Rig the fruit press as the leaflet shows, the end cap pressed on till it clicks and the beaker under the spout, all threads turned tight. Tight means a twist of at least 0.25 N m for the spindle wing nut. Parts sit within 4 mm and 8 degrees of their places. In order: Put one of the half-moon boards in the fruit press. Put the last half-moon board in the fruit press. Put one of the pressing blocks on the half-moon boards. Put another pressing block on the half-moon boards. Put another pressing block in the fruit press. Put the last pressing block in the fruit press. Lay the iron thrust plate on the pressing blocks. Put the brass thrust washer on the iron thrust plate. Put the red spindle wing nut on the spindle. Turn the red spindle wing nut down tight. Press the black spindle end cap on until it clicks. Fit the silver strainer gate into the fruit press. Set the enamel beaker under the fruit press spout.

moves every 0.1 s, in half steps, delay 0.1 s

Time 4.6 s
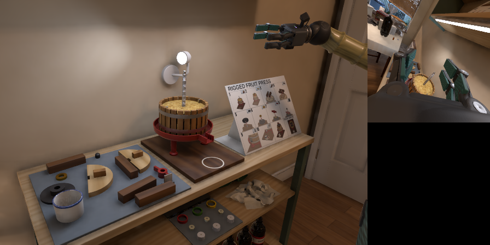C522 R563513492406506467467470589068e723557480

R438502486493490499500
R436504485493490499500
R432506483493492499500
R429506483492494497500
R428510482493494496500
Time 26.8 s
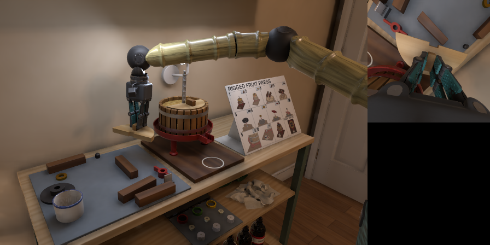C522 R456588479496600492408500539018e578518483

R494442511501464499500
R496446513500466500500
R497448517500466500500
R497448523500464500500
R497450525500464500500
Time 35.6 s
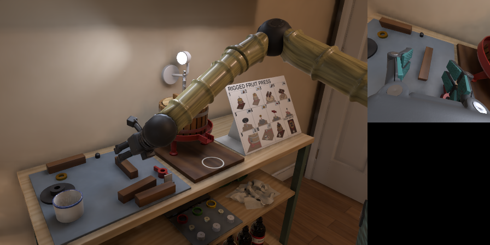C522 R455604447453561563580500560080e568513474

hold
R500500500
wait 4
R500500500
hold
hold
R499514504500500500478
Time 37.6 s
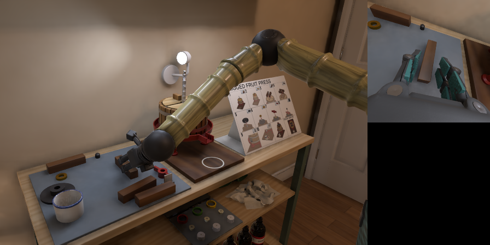C522 R453617450452561563580500561046e565521475

hold
hold
hold
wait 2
R500482500
R500460500
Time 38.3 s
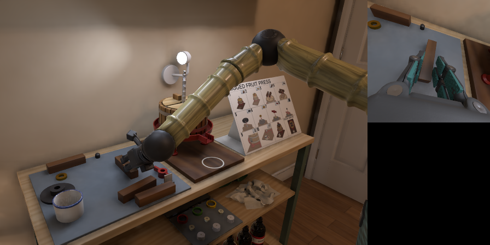C522 R454617450452561563580500561029e566520475

R504434504
R510416510
R521410518
R530410527
R535412532
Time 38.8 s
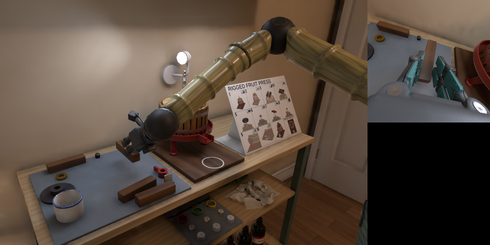C522 R457597453452561563579500561029e576507477

R541416538
R545422545
R550428546
R554430551
R555434552
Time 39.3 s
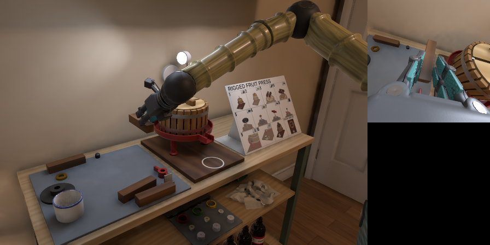C522 R469575464452561563579500561029e598496484

R557438554
R558444555500500500500
R561446558
R564452558
R564462558501500499500
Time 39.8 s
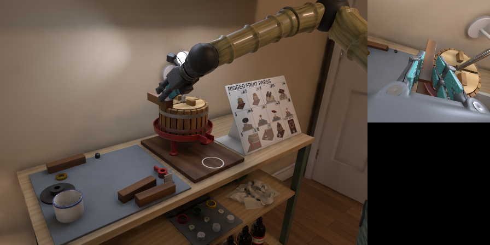C522 R486559480452561562579500561029e623493489

R558474555
R541490541
R527506527
R511508511
R503502500501500501500
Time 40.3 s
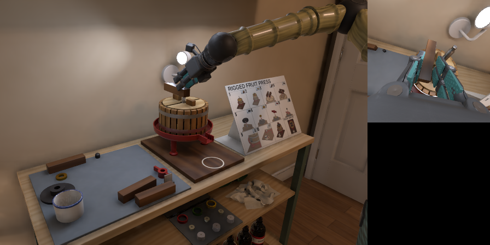C522 R497556491452561562579500561029e637495492

R500498497
hold
hold
hold
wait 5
R500512503
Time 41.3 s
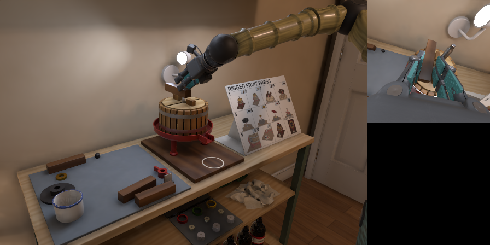C522 R498556491451561563579500561029e637495492

R501524510e501520510
R501530513
R501528510
R500524503
R500520500
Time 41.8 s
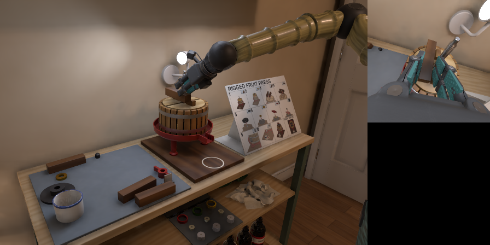C522 R498562494451561563579500561029e637500494

R500520500
R500518500
R501510499
R500502497
hold
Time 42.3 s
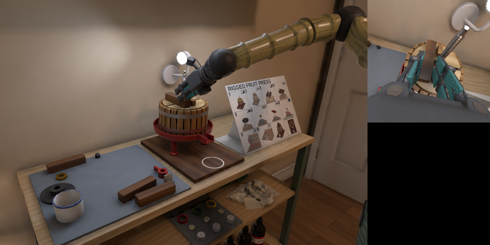C522 R498567494451561563579500561029e636501495

hold
R500498500
R500498500500500500512
hold
hold
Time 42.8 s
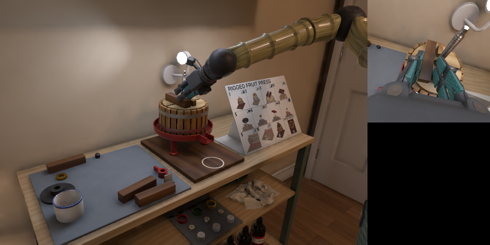C522 R498567494451561563579500561041e636501495

hold
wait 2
R504488482
R508478460501498499503
R500482438500490494500
R487496422497482489508
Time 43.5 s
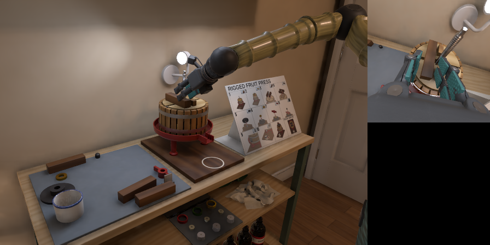C522 R499564488451561562578499563044e636498494

R477508424494470483500
R474518429493460476508
R473524436491452475500
R469530438491448477508
R469534441491446480500e482520507
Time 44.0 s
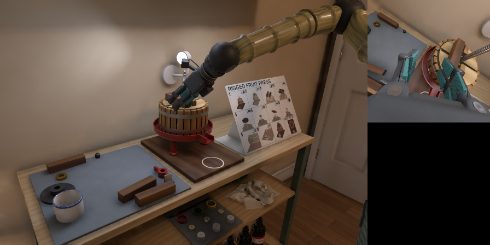C522 R493568468446574540551491586060e630495492

R469536441491446483508
R467538442491444486500
R467540445493444490507
R467544445493442493500
R469546449491442494503
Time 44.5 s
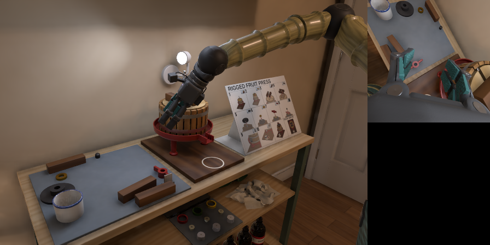C522 R484578452445583507500492600078e623503494

R469550452490442499500e469570523
R470552453490444501500e469586526
R472556458490444504500e470592524
R473556462490446507500
R477556469490452510500
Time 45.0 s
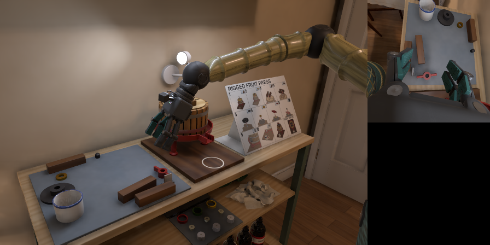C522 R476592439451583472449500586080e613524499

R484556476490460510500
R490552484493474507500
R494544492496486504500
R497526494
R500508497500498503500
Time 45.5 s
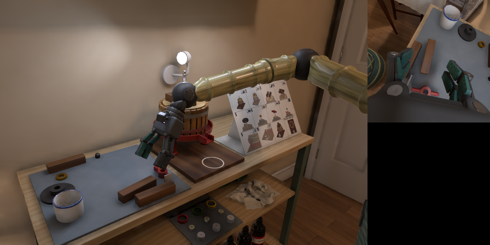C522 R473605435457578454428501569080e609539501

hold
R500500500500500500500
hold
hold
hold
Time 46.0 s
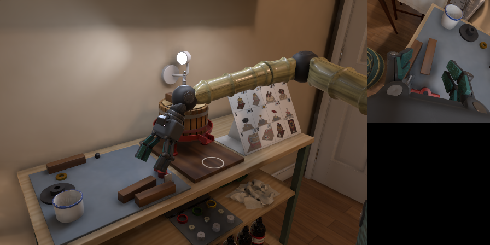C522 R473606434456577454428500569080e609540501

R494512497500500500478
R490526496500500500466
R490536493
R493538493500498500500
R494534494
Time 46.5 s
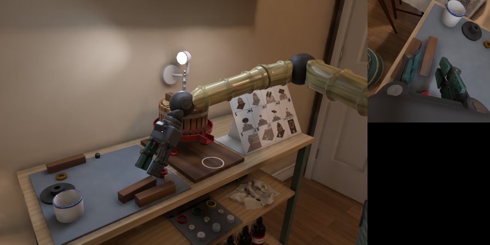C522 R471613433457577454427500569046e606543501

R494528494
R497516497
hold
hold
R500500500500500500473
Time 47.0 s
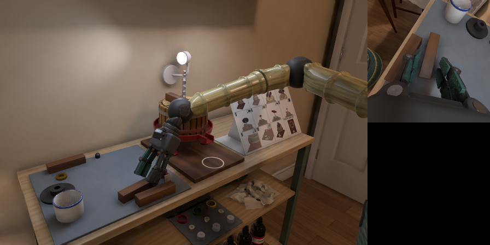C522 R470617433457577454427500568046e605545501

hold
hold
hold
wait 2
R500478497
R501454499500502500500
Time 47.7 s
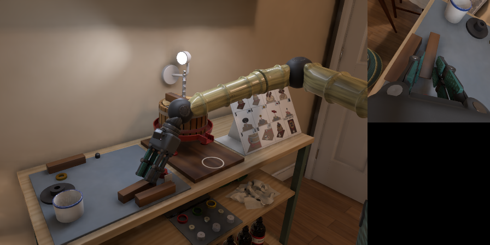C522 R470617433457577454427500568029e605544501

R509430506500506500500
R518416510500512500500
R527414515500522500500
R531424517500530500500
R533432521500536500500
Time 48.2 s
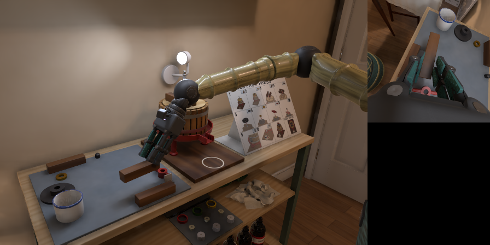C522 R474597436451577460437500578029e615529501

R535440524500536500500
R540444525500536500500
R541446527500536500500
R543446528500536500500
R544450530500536497500
